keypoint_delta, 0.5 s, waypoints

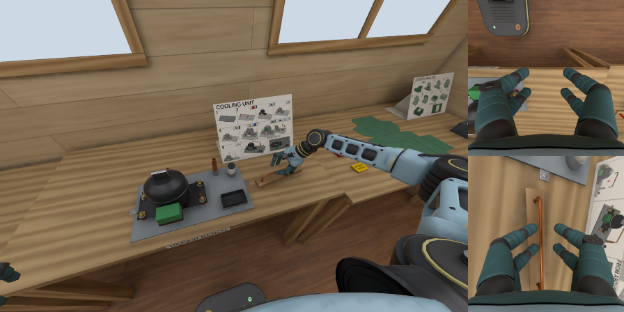R 199 543 456, -46 88 14, -38 -34 86, 24, tips 19 -20 131, 19 20 131, -19 19 131, -19 -20 131. L -456 376 15, 0 100 -1, -96 0 -28, 50, tips 18 33 131, 19 -33 131, -19 -33 131, -19 33 131. Base. Camera 626, 0 72 70, 100 0 0

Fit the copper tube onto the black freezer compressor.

R498528497500500502501500502t500500500i500500500m500500500r500500500 L500500499504500503496500501t500500500i500499500m500500500r500501501 B500500500
